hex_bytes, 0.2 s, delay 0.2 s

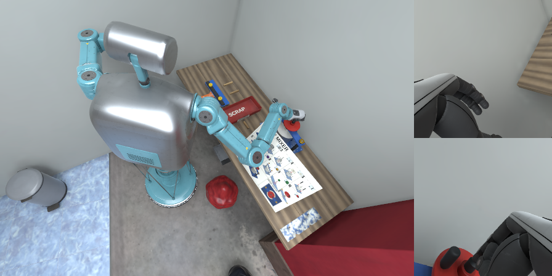R 582 897 602, 35 93 11, 93 -36 0, 0, tips 21 44 81, 17 47 124, 6 44 75. L -228 829 909, 0 100 3, 7 3 -100, 46, tips 16 -16 125, 22 -77 125, 4 -77 125. Base. Camera 1107, 7 88 46, 100 -8 0

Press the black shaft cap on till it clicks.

80E87F6628737CC7F9FFF8008008008028107FE80080080080080080080080080084A800800800800800800800800800800800800
